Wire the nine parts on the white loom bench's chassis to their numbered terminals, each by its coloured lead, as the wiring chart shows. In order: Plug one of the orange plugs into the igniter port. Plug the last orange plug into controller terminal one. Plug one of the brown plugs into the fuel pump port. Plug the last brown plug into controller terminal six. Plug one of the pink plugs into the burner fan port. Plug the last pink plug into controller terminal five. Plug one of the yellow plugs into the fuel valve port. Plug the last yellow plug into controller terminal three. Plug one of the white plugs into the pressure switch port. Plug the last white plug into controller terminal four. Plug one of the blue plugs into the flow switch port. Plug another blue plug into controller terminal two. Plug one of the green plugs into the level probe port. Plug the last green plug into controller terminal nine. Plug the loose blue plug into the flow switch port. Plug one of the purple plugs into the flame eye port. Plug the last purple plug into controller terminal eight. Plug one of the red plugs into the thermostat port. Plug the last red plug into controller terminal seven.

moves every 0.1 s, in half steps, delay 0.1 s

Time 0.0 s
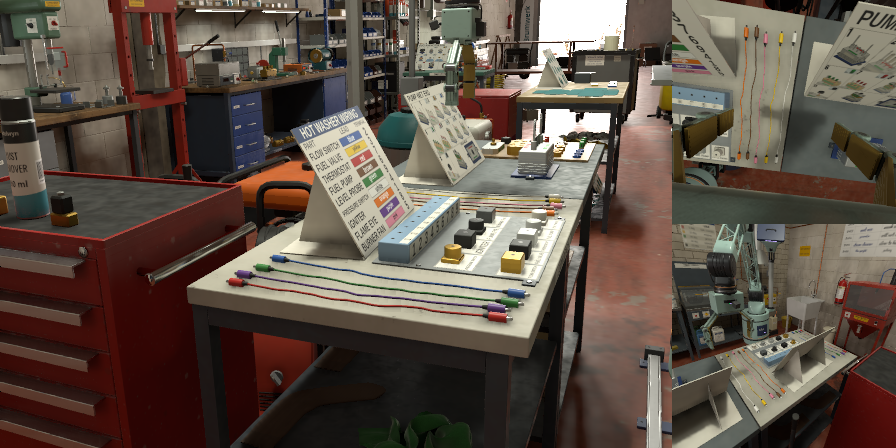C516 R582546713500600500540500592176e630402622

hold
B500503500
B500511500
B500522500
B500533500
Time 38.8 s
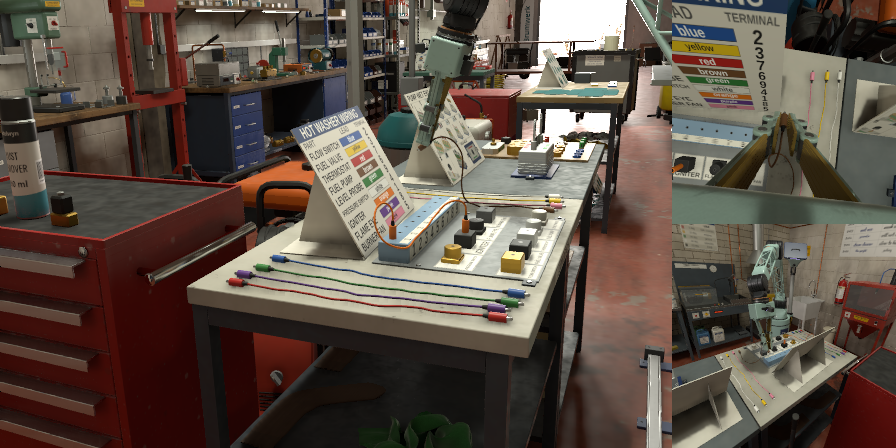C516 R556562673477597511541499591014e612435562

R564498415480500460500
R564500415480500457500
R563502417478500458500
R564504415478498458500
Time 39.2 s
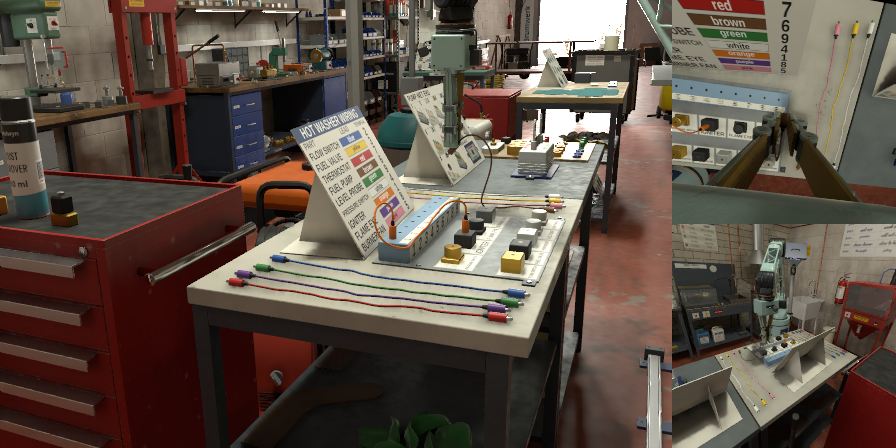C516 R571561654506600498541499591014e608430554

R566506416480500460500
R563510417480500460500
R564512415480500460500
R563516417480500460500
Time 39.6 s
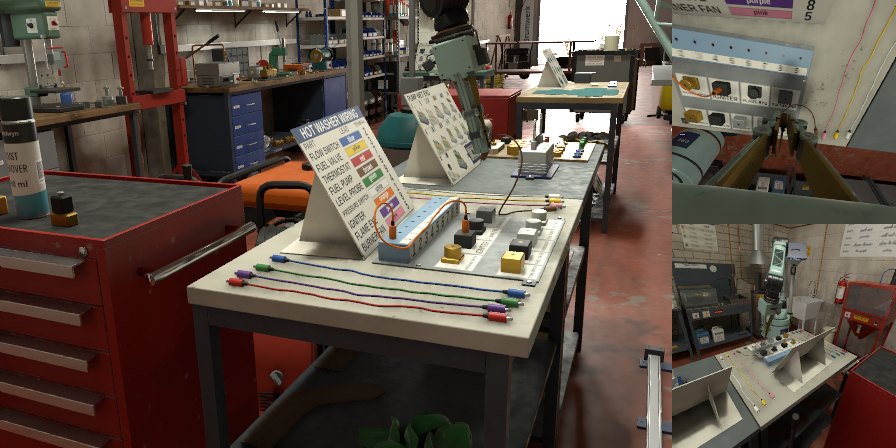C516 R585563636531594487540499592014e604429551

R560520419480500460500
R555528425481500464500
R551534430485502470500
R543542441489502479500
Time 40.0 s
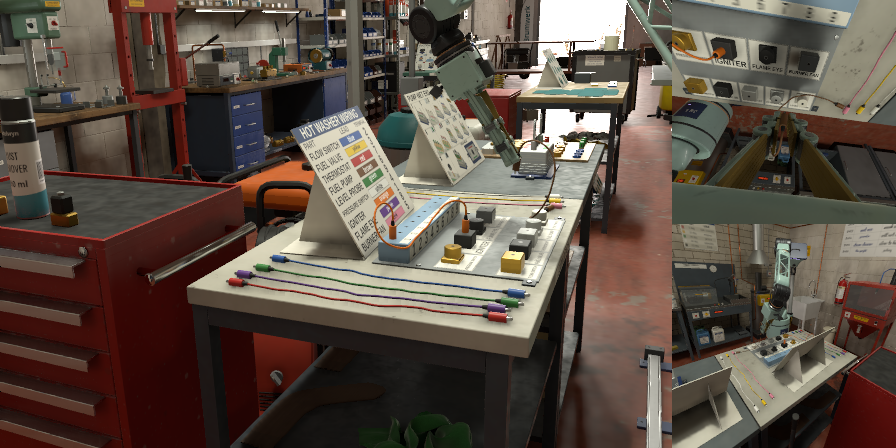C516 R597568621551583478540499592014e599432552

R533552455492500488500
R520556472495500493500
R509556487
R501548496
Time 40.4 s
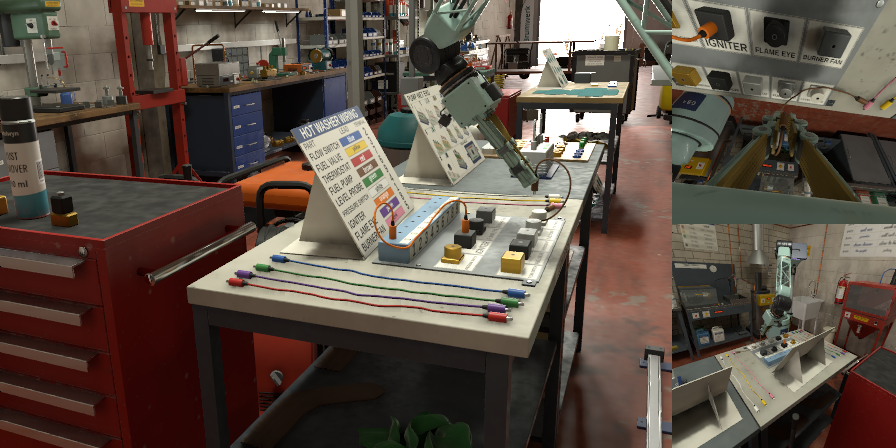C516 R602579614557579475540499591014e596436556

R500540497499500501500
R499528499
R500516500
R500504500
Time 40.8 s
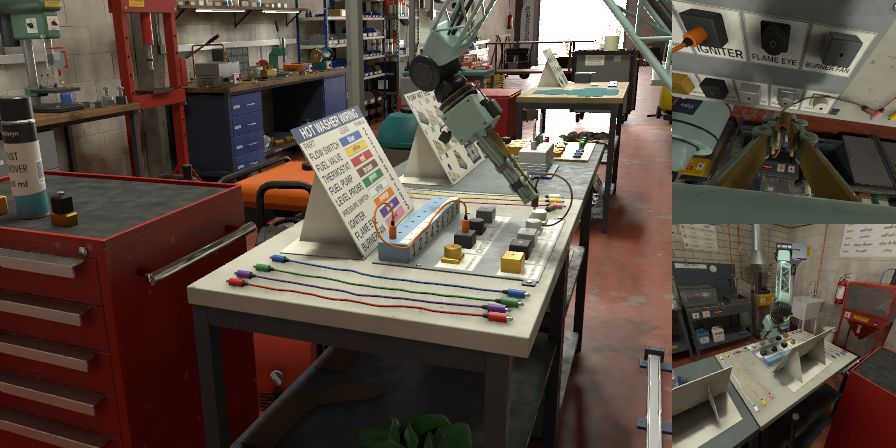C516 R602585614557578475541500591014e595439559

hold
hold
hold
hold
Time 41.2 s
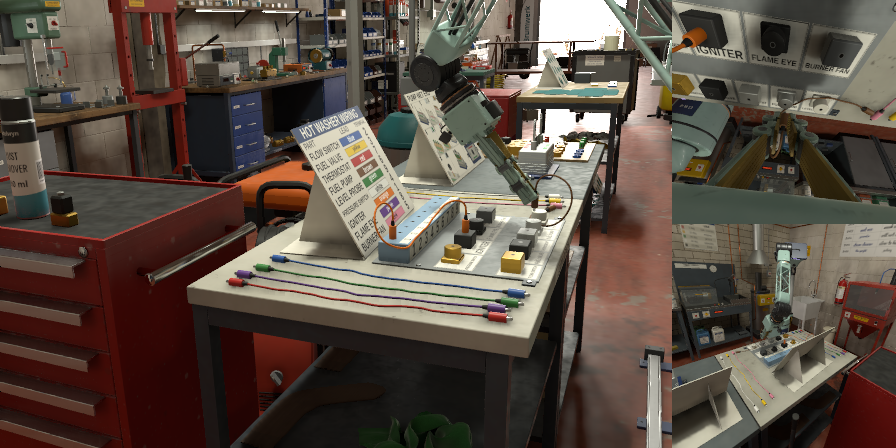C516 R602585614556579475540500591014e595438558

R500510500499500501500
R499520499497500503500
R500522500
R500518500
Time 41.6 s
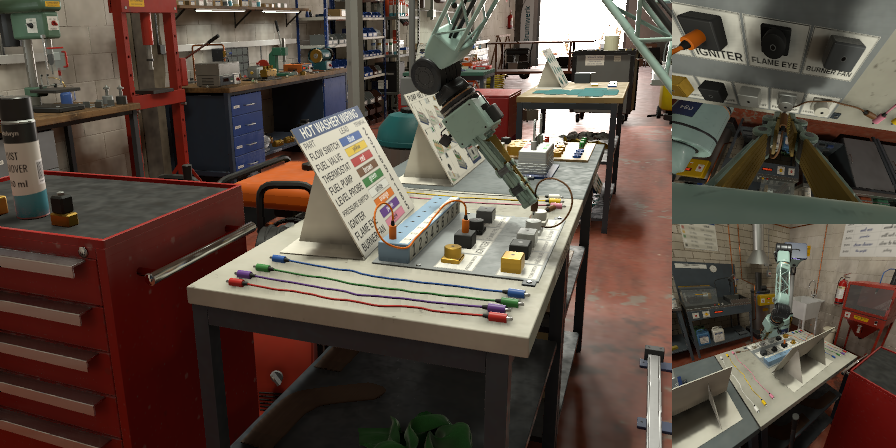C516 R602588614555579474540502591014e595439559

R500514500
R500514500
R500514500
R500516500
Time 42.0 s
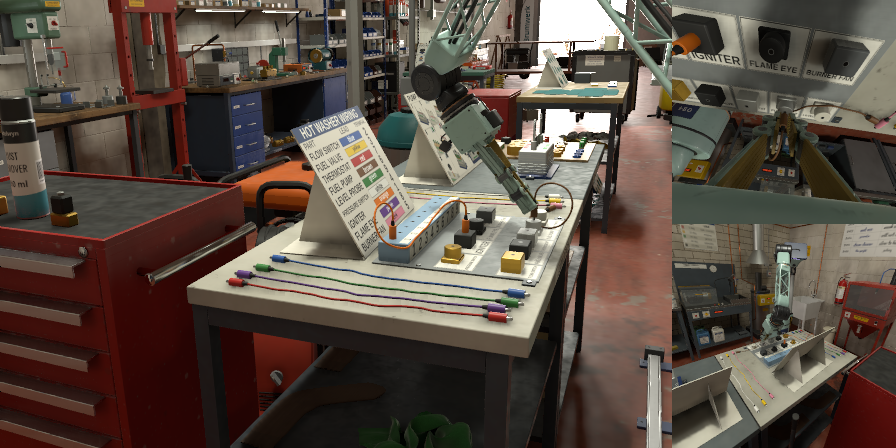C516 R602591614555579474540502591014e594441561

R500518500
R501520499
R501518499
hold
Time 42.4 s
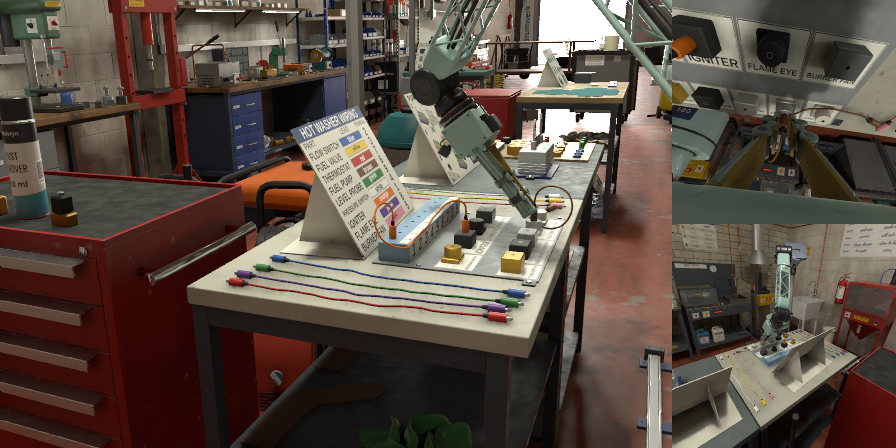C516 R602593614556578474540502591014e593443562

hold
R500504500
R500500500
R500498500
hold
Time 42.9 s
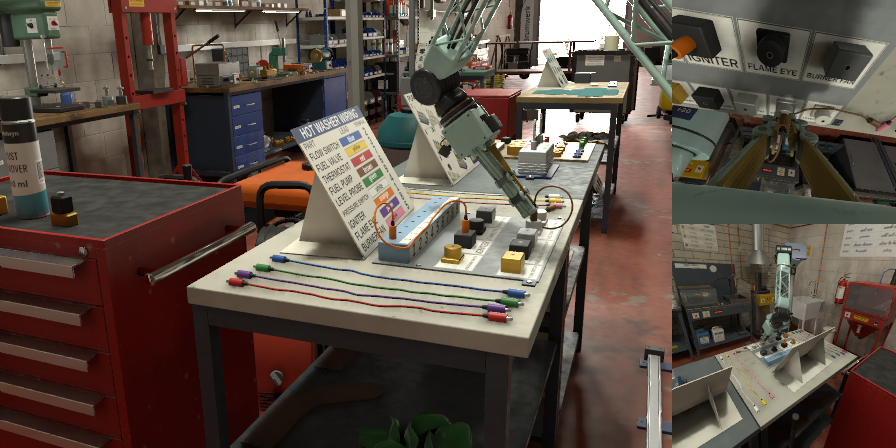C516 R602593614555579474540502591014e594442562

hold
R500500500500500500512
hold
hold
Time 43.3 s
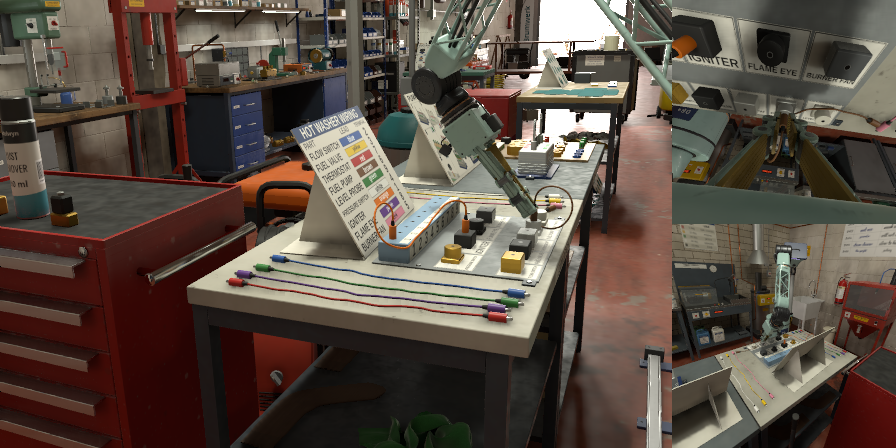C516 R602593614555579474540502591016e594442562

hold
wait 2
R492490503
R481470509
R467448516
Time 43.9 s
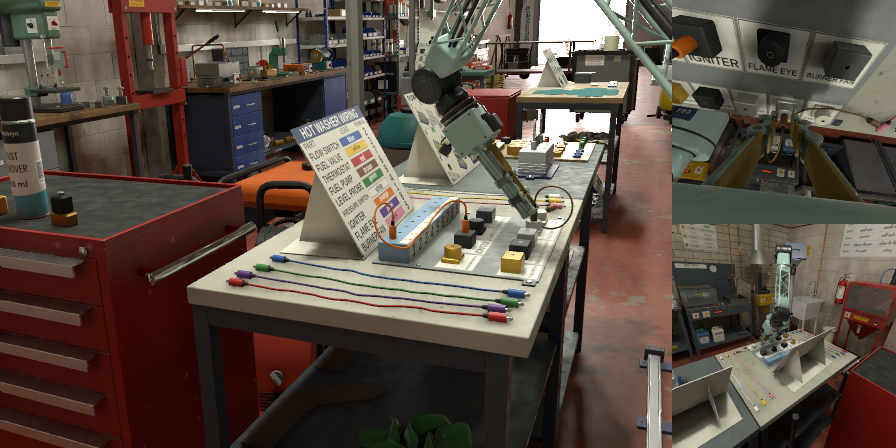C516 R601591614555579474540502591026e594441561

R457434523
R456430527499494499500
R463430531500482494500
R476434535501470493500
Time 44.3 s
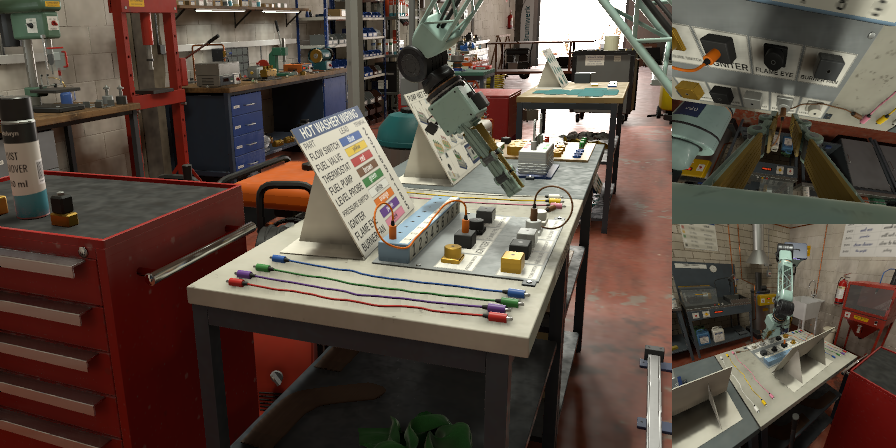C516 R592577619556579476537502593026e591439557

R489442536502464491500
R504452537504462490500
R519462539502460489500
R531472540502460489500
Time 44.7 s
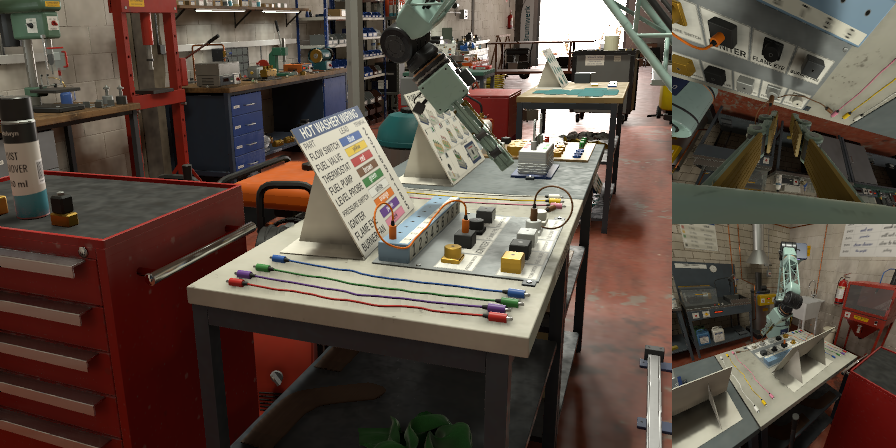C516 R591567626563577490517499599026e590435552

R543482539504460490500
R550492535504460490500
R554500533504458490500
R554508533505458491500
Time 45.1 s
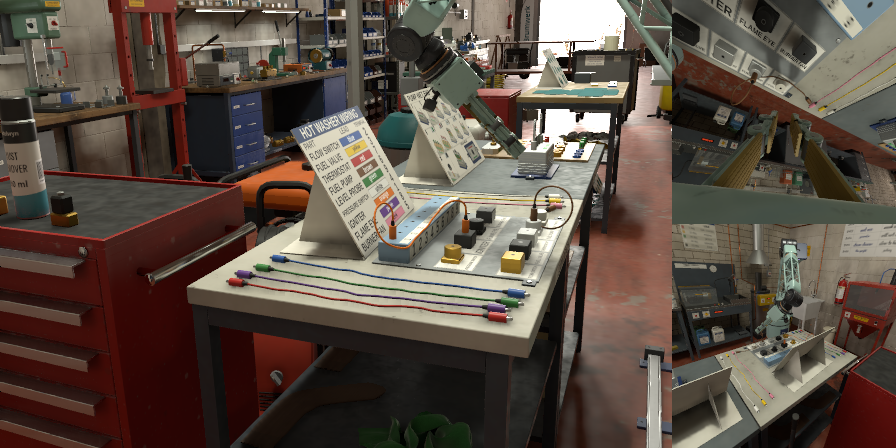C516 R600563635568572512485498599026e593429545

R552514532505460491500
R548520530505460491500
R544528529504460493500
R541536527504458493500
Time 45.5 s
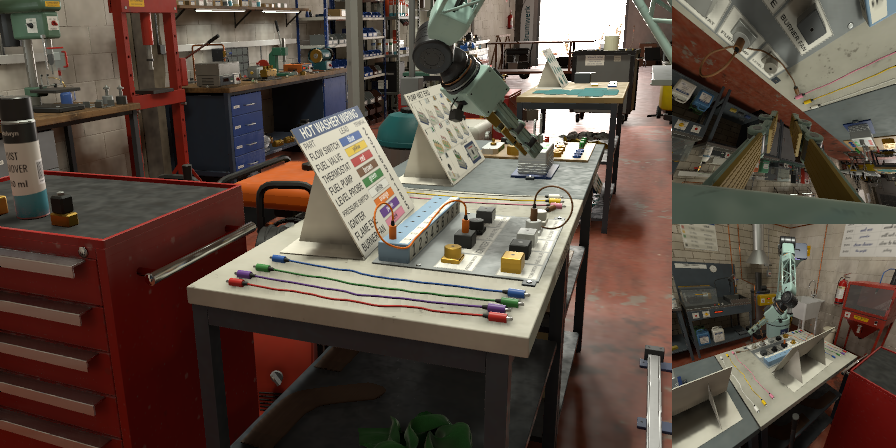C516 R610565641567568530461498592026e597426543

R537542525504458493500
R529550521504462493500
R526558521503466494500
R523566519501474496500
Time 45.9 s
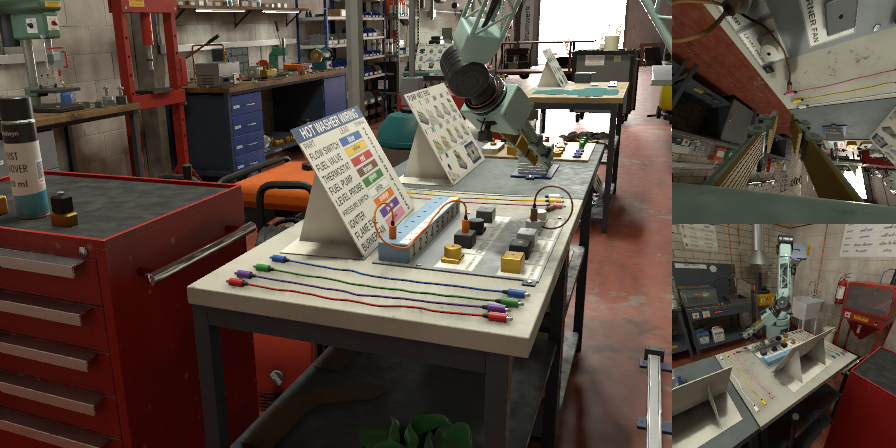C516 R618575647559562551435500576026e601426545

R519566515
R513562512500494500500
R512554511
R510542507
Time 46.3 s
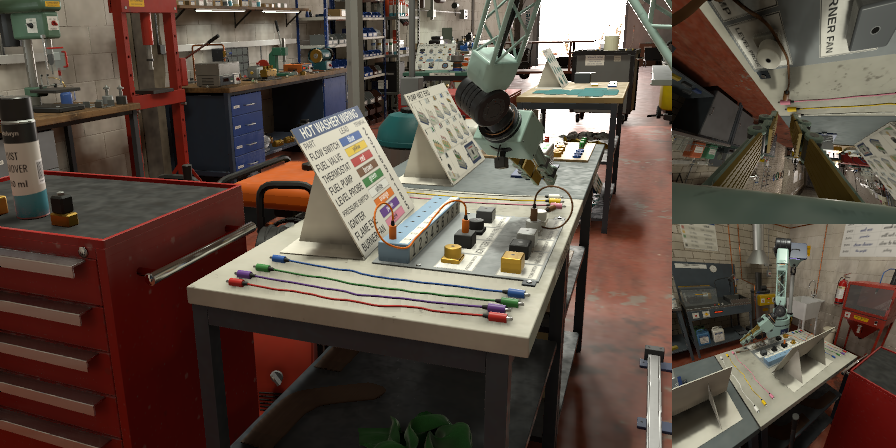C516 R622588651555561556428501570026e600433554

R506532505
R504520504
R503512503
hold
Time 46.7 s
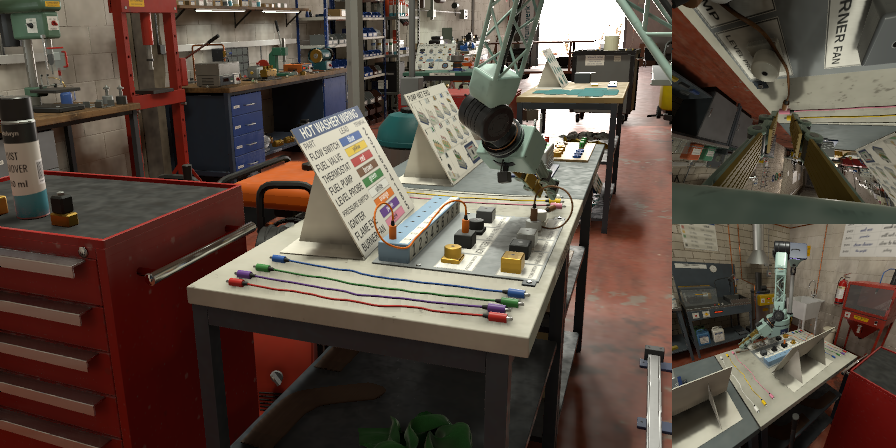C516 R623594652555561557428501569026e599436557

hold
hold
R504510504
R507520510
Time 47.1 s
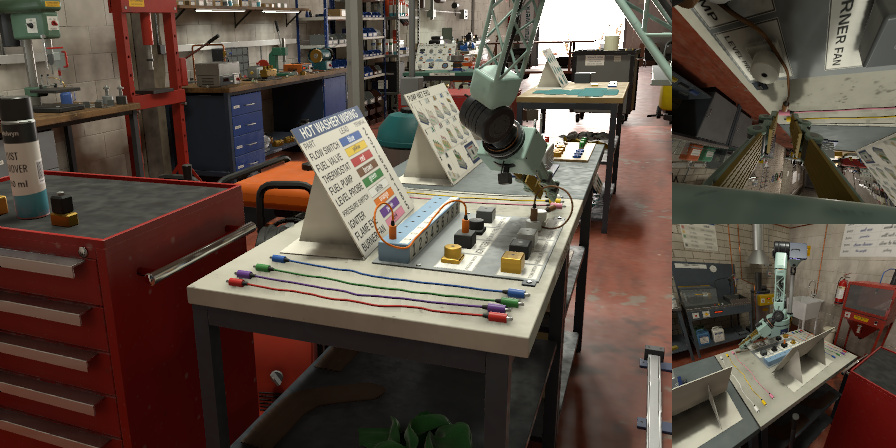C516 R624595652555561557428501569026e600436558

R512530514
R513532512
R512528511
R506524508
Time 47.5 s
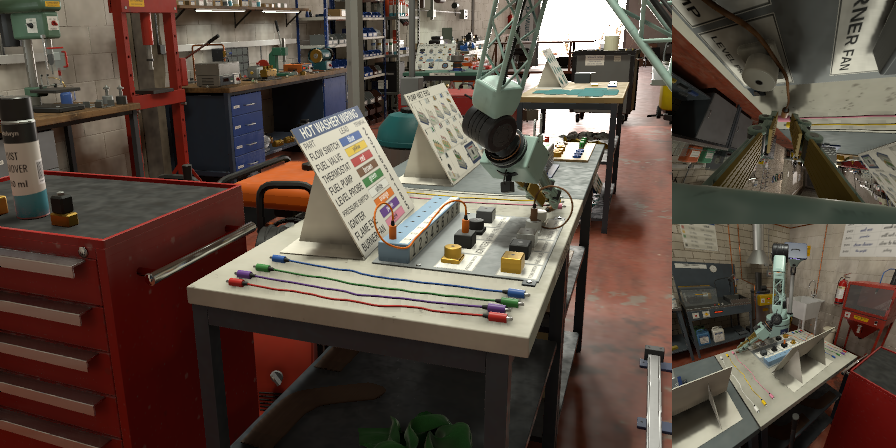C516 R626601655555561556428501569026e600441564

R502514504
R500506503
R501502501500500500475
hold
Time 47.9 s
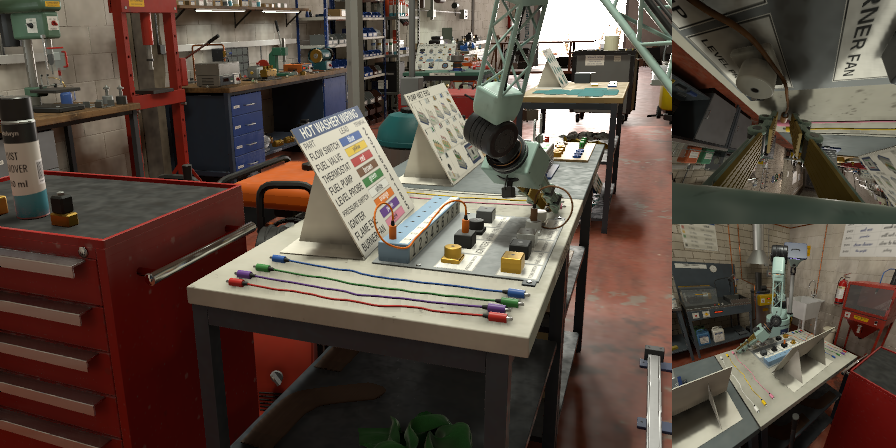C516 R627603655555561557428500569026e599443565

R500504500
hold
hold
R501502499
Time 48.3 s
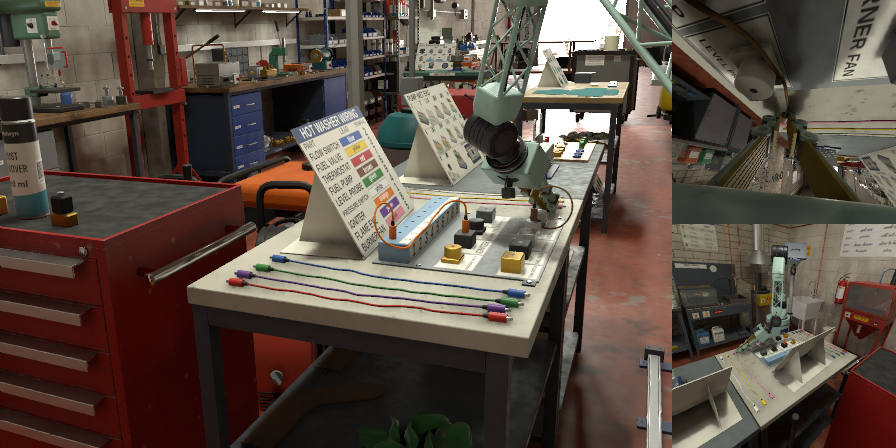C516 R627603656555561557428500569014e599443565

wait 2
R497480497
R491454495499500501500
R483428492499502504500
R480420492498506509500
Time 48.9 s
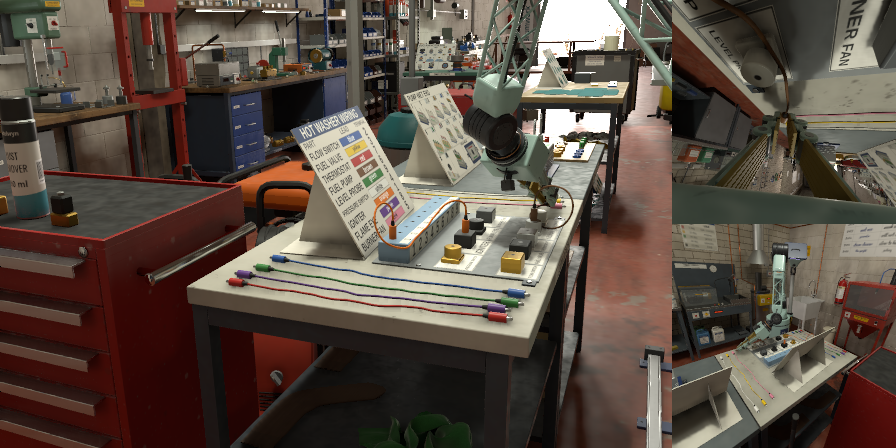C516 R625595655554562557428499569014e601436559

R477422490496512516500
R474426490494516524500
R471436487493518531500
R470446489493518534500
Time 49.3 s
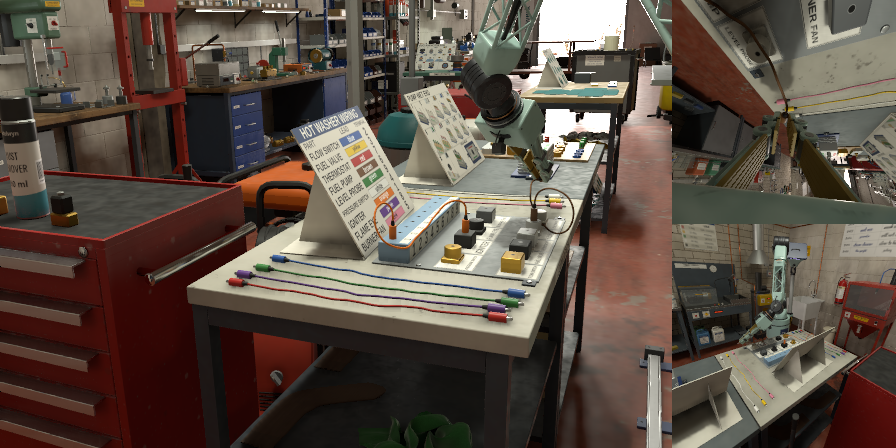C516 R619579652549572549436491577013e607424546

R467452489493518534500
R464456486493520534500
R458460483493520534500
R455464484493518534500
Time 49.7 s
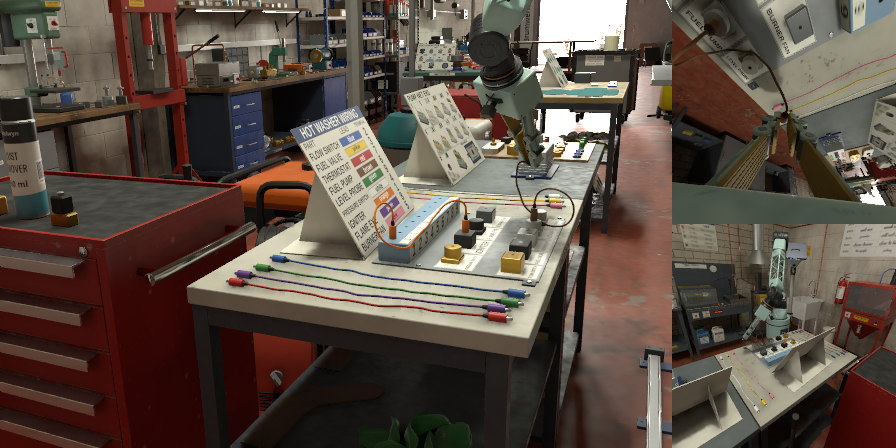C516 R612570649537584540451481585013e614417537

R452468481490518534500
R450472481492518536500
R448478480492518536500
R447482478492518536500
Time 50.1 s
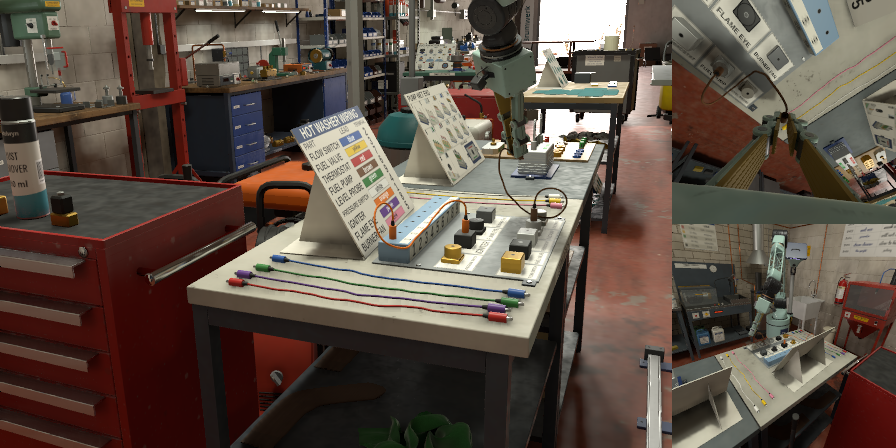C516 R601564645522592532468475591014e618413531

R445486477492518536500
R445492477492518536500
R444494478492520536500
R444496478492518536500
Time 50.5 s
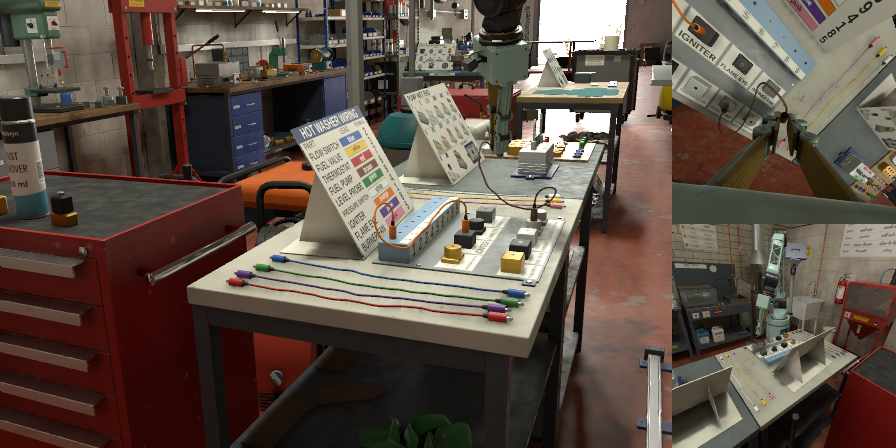C516 R591561641506596527485474595014e620411529

R442500477492518536500
R444502476493518537500
R444504476492518539500
R445506477492518539500
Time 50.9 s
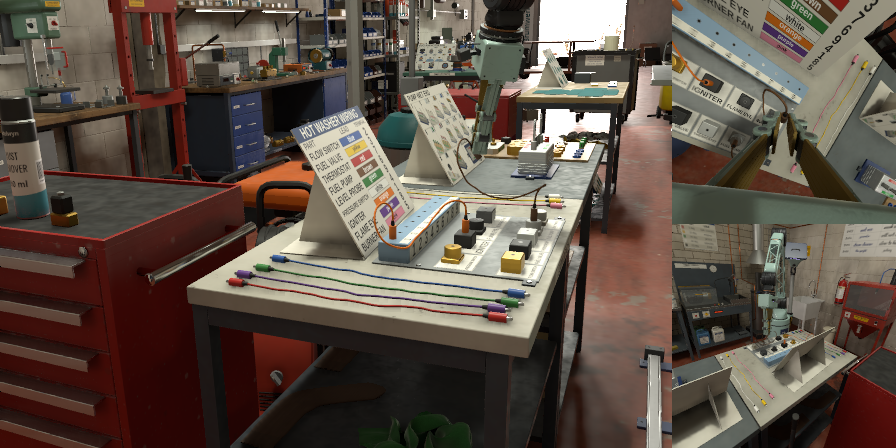C516 R579561636487596524504477597014e623410527

R445508477492518536500
R445510477492518536500
R445512477493518537500
R448516480494516536500
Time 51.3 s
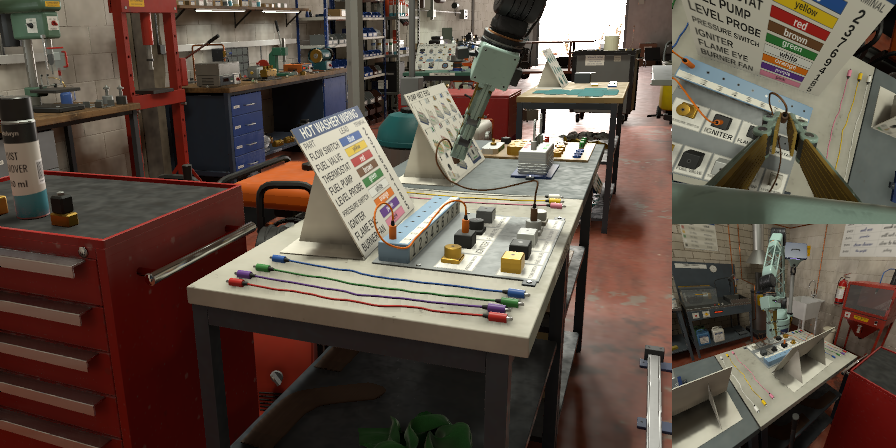C516 R566563630465591522524486596014e625410526

R452520481494516533500
R457524482494516530500
R458536483494514527500
R461550483495510523500
